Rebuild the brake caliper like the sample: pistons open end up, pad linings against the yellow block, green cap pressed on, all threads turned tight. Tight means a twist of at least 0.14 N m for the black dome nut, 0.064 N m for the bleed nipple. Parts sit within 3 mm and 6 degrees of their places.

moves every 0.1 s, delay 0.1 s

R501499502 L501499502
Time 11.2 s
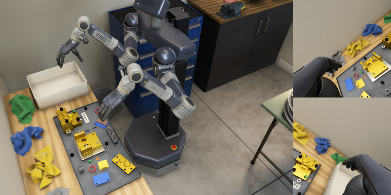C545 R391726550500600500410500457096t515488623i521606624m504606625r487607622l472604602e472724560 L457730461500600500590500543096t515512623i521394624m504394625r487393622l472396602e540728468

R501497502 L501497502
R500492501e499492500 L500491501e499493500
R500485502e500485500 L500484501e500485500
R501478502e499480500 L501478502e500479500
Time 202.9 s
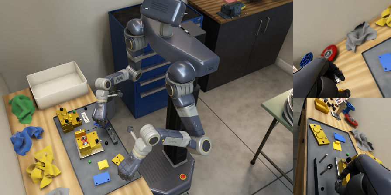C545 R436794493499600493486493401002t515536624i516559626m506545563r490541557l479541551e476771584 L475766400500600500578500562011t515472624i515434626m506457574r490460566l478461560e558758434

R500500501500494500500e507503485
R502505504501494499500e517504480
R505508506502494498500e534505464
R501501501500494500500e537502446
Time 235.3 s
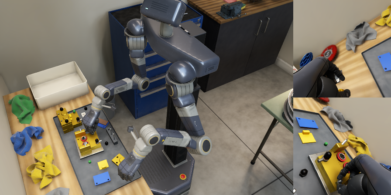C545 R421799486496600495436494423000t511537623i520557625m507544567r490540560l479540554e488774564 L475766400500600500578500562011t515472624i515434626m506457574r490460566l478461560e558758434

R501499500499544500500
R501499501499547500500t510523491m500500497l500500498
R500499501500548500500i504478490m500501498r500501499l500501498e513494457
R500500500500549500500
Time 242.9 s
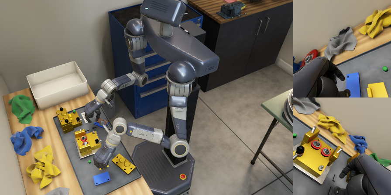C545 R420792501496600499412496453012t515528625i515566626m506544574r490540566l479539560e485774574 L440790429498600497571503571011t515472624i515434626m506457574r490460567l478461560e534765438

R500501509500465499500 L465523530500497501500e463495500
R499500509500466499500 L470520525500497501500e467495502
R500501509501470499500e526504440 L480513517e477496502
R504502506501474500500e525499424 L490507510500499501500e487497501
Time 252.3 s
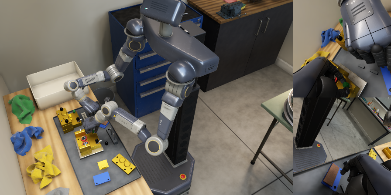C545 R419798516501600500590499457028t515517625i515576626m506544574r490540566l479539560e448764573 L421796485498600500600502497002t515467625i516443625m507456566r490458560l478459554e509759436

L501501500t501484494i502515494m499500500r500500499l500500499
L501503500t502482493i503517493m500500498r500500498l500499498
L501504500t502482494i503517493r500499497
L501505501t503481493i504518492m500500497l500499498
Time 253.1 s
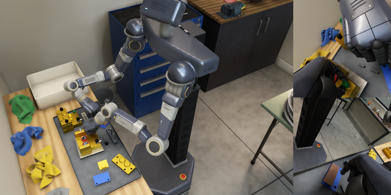C545 R419798516501600500590499457028t515517625i515576626m506544574r490540566l479539560e448764573 L420799484498600500600502497000t510454620i519448624m506455563r490457557l478458551e510760436

Lt508483490i505530481
L507504502
Lt509485491i506529481
L508503502t509485492i506529482
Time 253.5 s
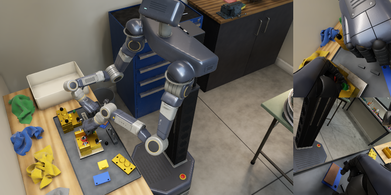C545 R419798516501600500590499457028t515517625i515576626m506544574r490540566l479539560e448764573 L419799484498600500600502497000t510446616i518451623m506455563r489457556l478458551e510760437

L508501502
L508499502
Lt510484491i506530481
hold
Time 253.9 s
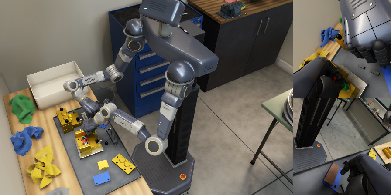C545 R419798516501600500590499457028t515517625i515576626m506544574r490540566l479539560e448764573 L419799484498600500600502497000t509445616i518451623m506454563r489457556l478458551e510760436

Li506531480
hold
Li506531480
Lt509493497i504521488m500501502r500500502l500501501
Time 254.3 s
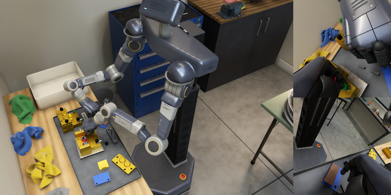C545 R419798516501600500590499457028t515517625i515576626m506544574r490540566l479539560e448764573 L419799484497600500600503497000t509445616i518451624m506454563r489457556l478458551e510760436

Lt507511505i500500498m500503505r500501504l501501502
Lt505524507i498485501m500502509r501502508l501502507
Lt505525507i498484502m500501506
Lt506526507
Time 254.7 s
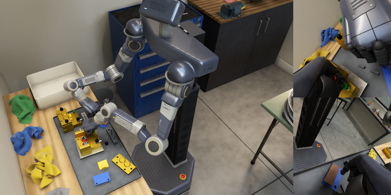C545 R419798516501600500590499457028t515517625i515576626m506544574r490540566l479539560e448764573 L420799484498600500600502497000t508448618i517448623m506457567r490459560l478460554e510760436

Lt508516504m500500502r500500502l500501502
L500500501t504506501i499497500m500501503r500500502l500500502
R500500500 Lt501500500
Lt499497499i499498500m500500502
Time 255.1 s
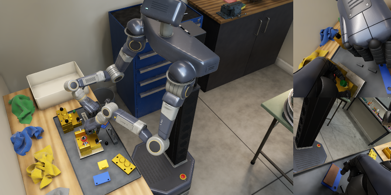C545 R420798516500600500590500457028t515517625i515576626m506544574r490540566l479539560e448764573 L421799485499600501600501497014t516475625i516436625m507457572r490459565l478461559e510760437

hold
L502497500500500501500
L502494501500500502500e501499497
L502493501500500503500e501499497
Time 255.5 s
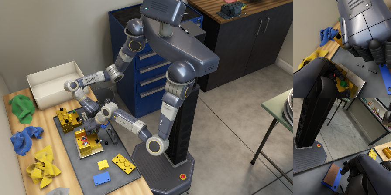C545 R419798516500600500590499457028t515517625i515576626m506544574r490540566l479539560e448764573 L421799485498600501600502497012t515472624i515434625m507457574r490459566l478461560e510760437

L501493500i500501500
L502496500500499501500
hold
hold
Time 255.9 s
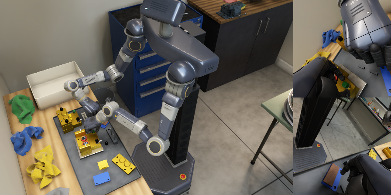C545 R419798516501600500590499457028t515517625i515576626m506544574r490540566l479539560e448764573 L421796485495600501600505498011t515472624i515434625m507457574r490459566l478461560e511760436

hold
Lt500496500i501505500
hold
Lt500496500i501505500
L501499501t500496500i500505500
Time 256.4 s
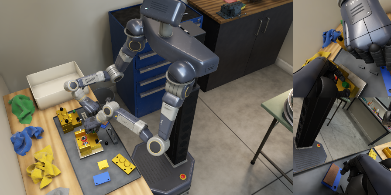C545 R419798516501600500590499457028t515517625i515576626m506544574r490540566l479539560e448764573 L421796485495600501600505498007t515470624i516438626m507457574r490459566l478461560e511760436

Li500505500
Lt500496500i500505500
Lt500498500i500503499
Lt500494498i501507497m500500498r500500498l501500498
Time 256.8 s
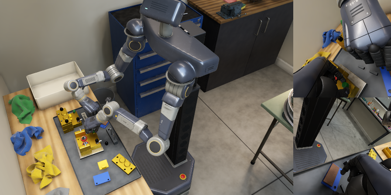C545 R419798516501600500590499457028t515517625i515576626m506544574r490540566l479539560e448764573 L421796485495600501600505498003t515467624i516442626m507457574r490459566l478461560e511760436

Lt501492497i502509496m500500497r500500497
Ll501500497
L501499500t501491498i501509498m500500497r500500497
L501498500m500500497r500500497l500500498
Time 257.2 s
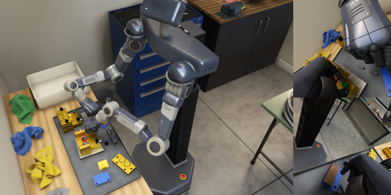C545 R419798516501600500590499457028t515517625i515576626m506544574r490540566l479539560e448764573 L421796485495600501600505498001t515466624i516443625m507457571r490459563l479460558e511760436

L501497500m500500497l500500498
L501496500m500500497r500500497l500500498
hold
Lm500500497r499500497l500499498
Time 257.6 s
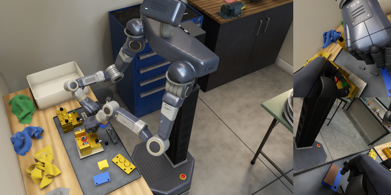C545 R419798516500600500590499457028t515517625i515576626m506544574r490540566l479539560e448764573 L421795485495600501600505498001t515466624i516443626m507457568r491460561l479460555e511760436

hold
Lm500500497r500499498l500499498
hold
Lt501495499i501504499m500500499
Lt500501500i500501500m500500501r500501501l500500501
Lt500502500i500499500
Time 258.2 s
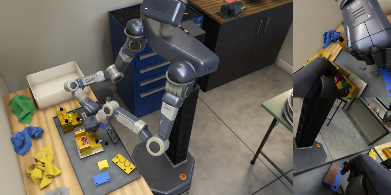C545 R419798516501600500590499457028t515517625i515576626m506544574r490540566l479539560e448764573 L421795485495600501600505498002t515466625i516443626m507456564r490459557l478459552e511760436

Lt500503500i500497500
Lt500503500i499496500
Lt500505500i499492499m500500502r500500502l500500501
Lt500503500i499494499m500502504l500500502
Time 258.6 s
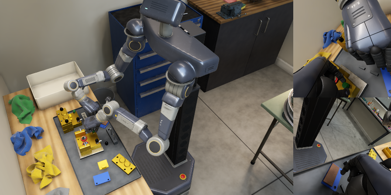C545 R419798516501600500590499457028t515517625i515576626m506544574r490540566l479539560e448764573 L421795485495600501600505498006t515470625i516440626m507456565r490460558l478459553e511760436

Lm500502504r499499504l500500503
Li500499500m500502504r500500504l501501505
Lt500499500m500500502r500500504l501502503
L501496500m499500502r500501503l501501503
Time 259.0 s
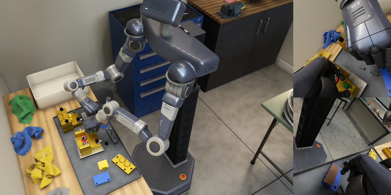C545 R419798516501600500590499457028t515517625i515576626m506544574r490540566l479539560e448764573 L421795485495600501600505498011t515472625i515434625m507459570r490459562l478460557e511760436

L501491500r500500502
L501490500m500499502l500500501
L501494501
Lr500500501
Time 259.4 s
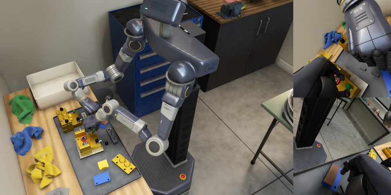C545 R419798516501600500590499457028t515517625i515576626m506544574r490540566l479539560e448764573 L421792485495600501600505498010t515472625i515434625m506459571r490460565l479461559e510759435

Lm500499501
Lm499499501
L501496500m499499501
L501490500m500499501
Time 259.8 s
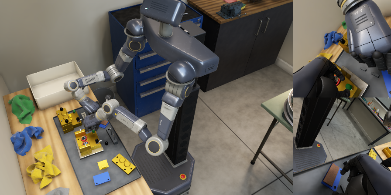C545 R419798516501600500590499457028t515517625i515576626m506544574r490540566l479539560e448764573 L421792485495600501600505498011t515472625i515434625m506457573r490460566l479461559e510759435

L501482500
L501476500
L501476500
L501481500e490491494
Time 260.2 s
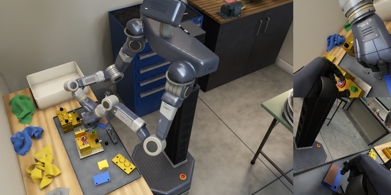C545 R419798516501600500590499457028t515517625i515576626m506544574r490540566l479539560e448764573 L421784485495600501600505498011t515472625i515434625m507456574r490460566l479461559e507757434

L501488501
hold
L501498500
hold
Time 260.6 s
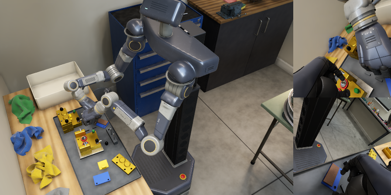C545 R419798516501600500590499457028t515517625i515576626m506544574r490540566l479539560e448764573 L421779485495600501600505498011t515472625i515434625m507456574r490460566l479461559e504755433

hold
Lt505498500i500496501m499500502
Lt528486497i499477500m499500514r500501505l500500501
Lt547467484i503449492m497471546r498491534l499500516
Lt547450468i508434477m497419544r493448554l493478540
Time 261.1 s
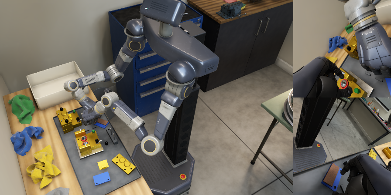C545 R419798516501600500590499457028t515517625i515576626m506544574r490540566l479539560e448764573 L421779485495600501600505498011t530466624i515422626m506457582r490461569l478461560e504755433

Lt522442457i511446472m497398517r492404532l482435537
Lt496452461i509470478m501420488r494404498l482419511
Li505489489r498440477l484438488
Lt491491494i501500501m502492493
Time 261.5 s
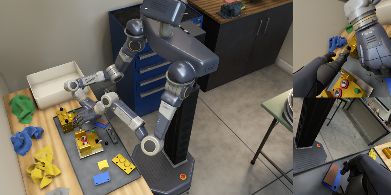C545 R419798516501600500590499457028t515517625i515576626m506544574r490540566l479539560e448764573 L421779485495600501600505498030t564403578i525359599m503356611r482366608l461393598e504755433

Lt497506505i494523519m500519511r500504503l498495495
Lt495521513i491556530m499567515r502546521l502519512
Lt484535512i492581523m501597484r506590504l512562511
Lt472545503i497570509m502581458r507591466l518578482
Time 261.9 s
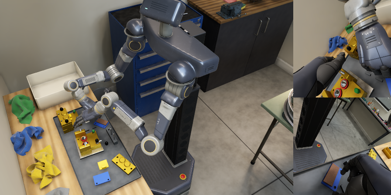C545 R419798516501600500590499457028t515517625i515576626m506544574r490540566l479539560e448764573 L421779485495600501600505498001t554409585i519392623m503395625r483383616l459390596e504755433

Lt471539494i500541498m503540456r506557447l516559461
Lt480526495i500514497r502518460l510523464
Lt489512495i500505499m500502493
Lt496504499i500505499m500500495l501500494
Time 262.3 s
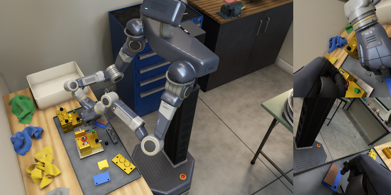C545 R419798516501600500590499457028t515517625i515576626m506544574r490540566l479539560e448764573 L421779485495600501600505498000t524453583i517448625m506456579r490460568l478461565e504755433

L501502500500501502500t497502498r500500499l500500496
L502507499501501506500i500503499
L504514498504500511500t499501499
L505521497505500516500l500500499
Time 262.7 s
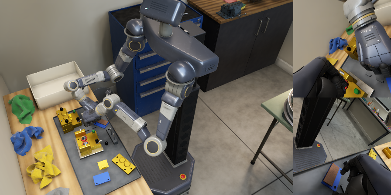C545 R419798516501600500590499457028t515517625i515576626m506544574r490540566l479539560e448764573 L421782485489599502599511497000t521455580i517452624m506456575r490460566l478461560e507757433

L505521498505500516500
L504516500504500513500
L502512500503500508500
L501510500
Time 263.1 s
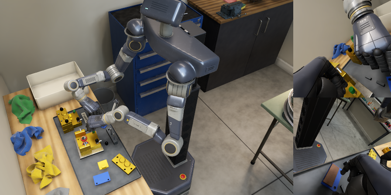C545 R420798516500600500590499457028t515517625i515576626m506544574r490540566l479539560e448764573 L422790484468594509595532499000t521456580i517453624m506456575r490460566l478461560e528767441

L500509500
L501508501500500500500
L502506501e501499498
L502506500
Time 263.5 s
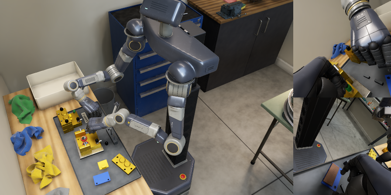C545 R419798516501600500590499457028t515517625i515576626m506544574r490540566l479539560e448764573 L422794485467594510594533499000t521456580i517453624m506456575r490460566l478461560e532768443

L501507499
L501509500
L501512500i500498501
L501514499
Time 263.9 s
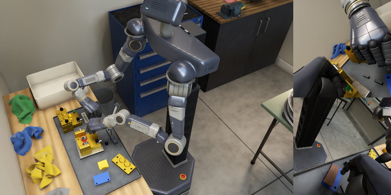C545 R420798516500600500590500457028t515517625i515576626m506544574r490540566l479539560e448764573 L421794485466593510594535499000t521456580i517452624m506456575r490460566l478461560e532767442

L501514499i500499500
hold
Li500501500
Li499498501
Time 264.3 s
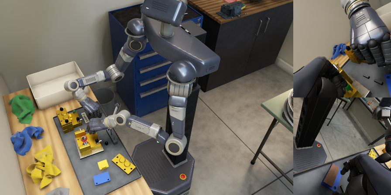C545 R420798516500600500590500457028t515517625i515576626m506544574r490540566l479539560e448764573 L422795485465593510594535499000t521456580i517451625m506456575r490460566l478461560e533768442

hold
L501510499i500501500
L501505499
L500500499
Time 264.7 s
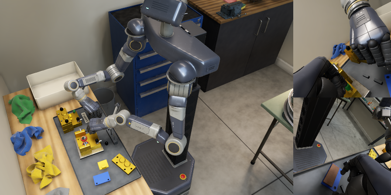C545 R420798516500600500590500457028t515517625i515576626m506544574r490540566l479539560e448764573 L422794485466593510594535499000t521456580i517451625m506456575r490460566l478461560e533768442

L500494500499500498500
L501488500498500496500
L500482500497500492500
L499478501496500488500
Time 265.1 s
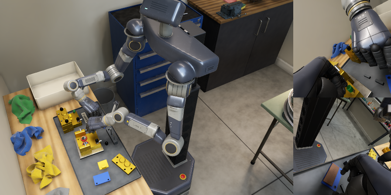C545 R419798516501600500590499457028t515517625i515576626m506544574r490540566l479539560e448764573 L421791484471595508596529498000t521456580i517452624m506456575r490460566l478461560e530767441

L498475503495500485500
L498476503495500486500
L499481503497500489500
L500489502498499494500
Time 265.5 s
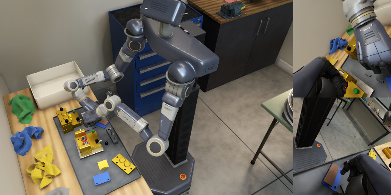C545 R419798516501600500590499457028t515517625i515576626m506544574r490540566l479539560e448764573 L421781485491600501600509497000t521456580i517452624m506456575r490460566l478461560e510759435

L501495500499500498500
hold
L501500499500500500500
hold
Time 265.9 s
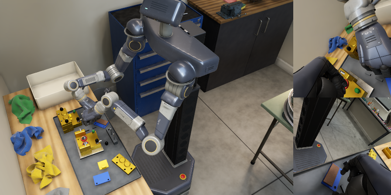C545 R420798516500600500590500457028t515517625i515576626m506544574r490540566l479539560e448764573 L421779485495600500600505497000t521456580i517452624m506456575r490460566l478461560e505756434

Lt500500502i499497501
Lt499502518i498483504
Lt497519538i497462504
Lt495542541i498453500l501500500
Lt495552526i500458496
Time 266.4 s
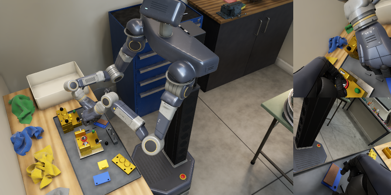C545 R419798516501600500590499457028t515517625i515576626m506544574r490540566l479539560e448764573 L421779485495600500600505497000t520458598i515436628m506456575r490460566l478461560e505756434

hold
Lt499520499
Lt500508498
hold
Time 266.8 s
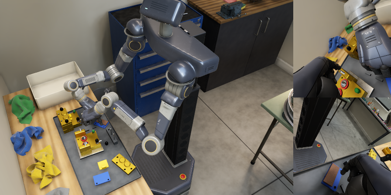C545 R419798516501600500590499457028t515517625i515576626m506544574r490540566l479539560e448764573 L421779485495600500600505497068t515510624i515397625m506456575r490460566l478461560e505756434

hold
L501505501t500490501i500508501
L501512501t500488501i500512501
L501519500t500488501i500512500
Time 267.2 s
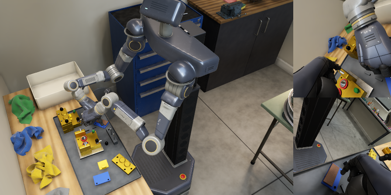C545 R419798516501600500590499457028t515517625i515576626m506544574r490540566l479539560e448764573 L421781485495600500600505497063t515507624i515402626m506456575r490460566l478461560e505757434

L501523499t500488500e510506502
L501520500t500487500i500507499
L502514500t500487500i500512500
L501507500t500488500i500513500
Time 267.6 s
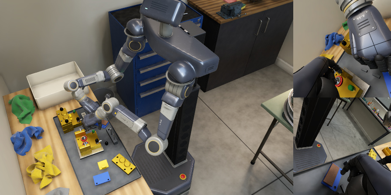C545 R419798516501600500590499457028t515517625i515576626m506544574r490540566l479539560e448764573 L421790485495600500600505497042t515492624i515413625m506456575r490460566l478461560e509759436

Lt500489500i500512500
Lt500491500i500512500
Lt500492500i500511500
Lt500491500i500505500
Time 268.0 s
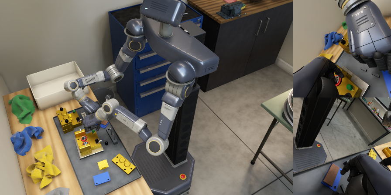C545 R419798516501600500590499457028t515517625i515576626m506544574r490540566l479539560e448764573 L421791485495600500600505497022t515479624i515429626m506456575r490460566l478461560e510760436

Lt500497500i500504500
Lt500496500
Lt500497499i500505499m500500499
Lt501487497i502514496m500500497r500500497l501499498
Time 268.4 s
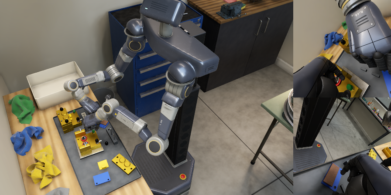C545 R419798516500600500590499457028t515517625i515576626m506544574r490540566l479539560e448764573 L421791485495600500600505497013t515474625i516434626m506456575r490460566l478461560e510760436

Lt500496499i500504499m500500499r500500499l501500500
Lt501491498i501508498m500500498r500500498l501499498
Lt499506501i498492502m500500502r500500501l500500501
Lr500500501
